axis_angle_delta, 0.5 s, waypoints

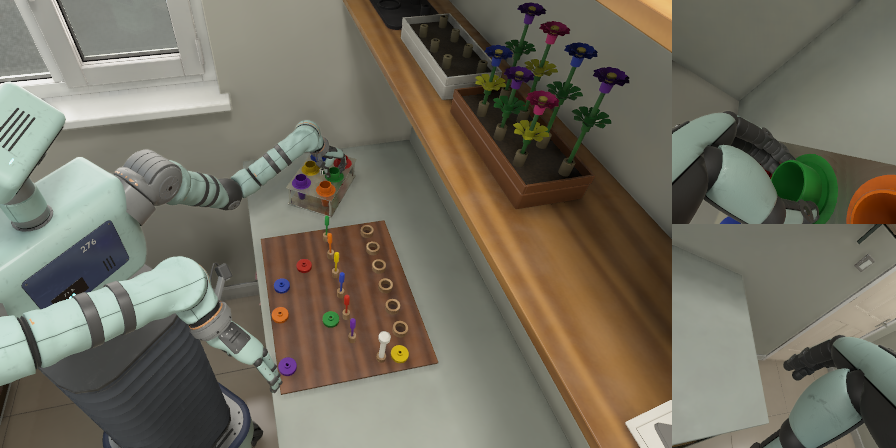R 481 38 363, 0 0 -100, 100 0 0, 81, tips 13 -10 103, 18 89 104, 3 90 105. L 155 781 98, -2 -1 -100, -38 -93 1, 31, tips 13 -15 105, 17 -59 105, 3 -59 106. Base. Camera 782 -175 1096, -37 57 -74, 83 55 1

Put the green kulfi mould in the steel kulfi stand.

right position: 0.0 0.0 0.0
left position: 0.0 0.0 -0.1; gripper: 3.3; thumb: 0.0 0.1 0.0; index: 0.0 -0.2 0.0; middle: 0.0 -0.2 0.0
base: 0.0 0.0 0.0
